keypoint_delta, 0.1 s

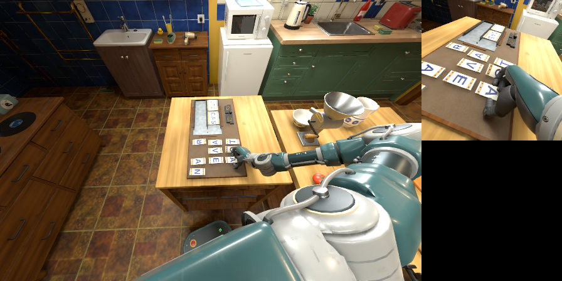R 110 674 333, -45 89 -1, -4 -1 100, 21, tips 16 19 106, 18 66 108, 7 44 74, -10 40 66, -22 40 59. Base. Head -22 56. Camera 683, 0 83 56, 100 0 0

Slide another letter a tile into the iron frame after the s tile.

R500502500500500503500501494t500503499i500499499m500500499r500500500l501500499 B500500500
